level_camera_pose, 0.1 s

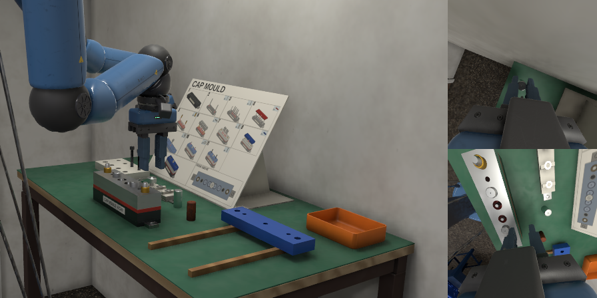R -146 302 1231, 0 100 0, 83 0 56, 28. L -162 329 1803, 29 90 33, 75 0 -66, 19. Base. Camera 415, 1 21 98, 100 -4 0
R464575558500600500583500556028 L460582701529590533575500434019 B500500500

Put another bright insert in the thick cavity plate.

R472577565500600500585500553037 L459577696532590530568500427000
